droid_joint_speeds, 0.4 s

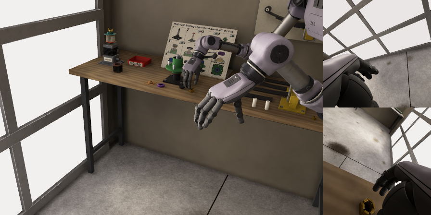R joints 8 28 97 53 -76 -41, 490 -352 41, 0 0 -100, 71 70 0, 50, tips 15 15 124, 23 79 126, 5 80 125, -11 40 66, -27 38 59. L joints 33 28 98 28 -93 4, 593 425 255, 0 0 -100, -100 0 0, 96, tips 15 12 123, 26 -105 124, 5 -106 125, -16 -106 122, -40 -102 103. Torso joints 508. Base. Camera 846 1126 644, -12 -89 -44, -99 11 4

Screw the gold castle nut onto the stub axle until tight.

[-0.01, -0.02, -0.01, -0.01, 0.00, -0.02, 0.50, -0.001, -0.014, 0.003, 0.000, 0.008, 0.001, 0.000, 0.003, 0.003, 0.001, 0.000, 0.004, 0.001, 0.000, 0.003, 0.00, 0.00, 0.00, 0.00, 0.00, 0.00, 0.00, 0.000, 0.000, 0.000, 0.000, 0.000, 0.000, 0.000, 0.000, 0.000, 0.000, 0.000, 0.000, 0.000, 0.000, 0.000, 0.000, 0.000, 0.000, 0.000]
